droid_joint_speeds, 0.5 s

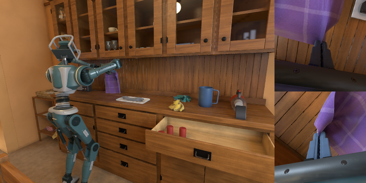R joints 110 31 -102 108 -147 77 -147, 606 -104 486, 95 -7 -31, -23 51 -83, 2. L joints 127 21 -124 102 39 -56 105, 630 66 486, 95 -7 -31, 8 100 0, 2. Torso joints 438. Base. Camera -851 -1266 599, 85 50 -20, 50 -87 -3

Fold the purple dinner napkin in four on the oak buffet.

[0.00, 0.00, 0.00, 0.03, 0.00, 0.03, 0.02, 0.97, 0.00, 0.01, 0.00, 0.03, -0.01, -0.02, 0.01, 0.97, 0.000, 0.000, 0.000, 0.000]
